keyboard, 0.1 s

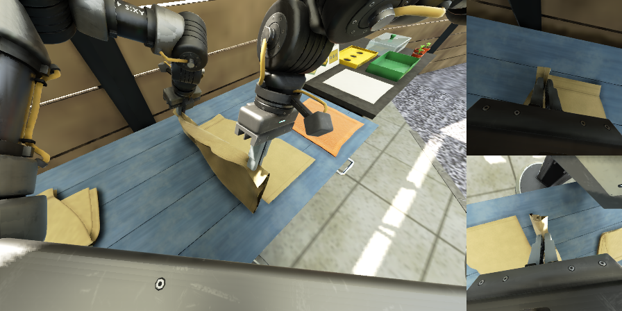R 46 267 190, -16 96 -24, -74 -28 -62, 4. L -201 364 500, -37 88 31, 76 9 64, 6. Base. Head 5 52. Camera 1312, 0 79 62, 100 0 0

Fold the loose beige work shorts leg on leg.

R> d11 w10 j1 L> d7 w5
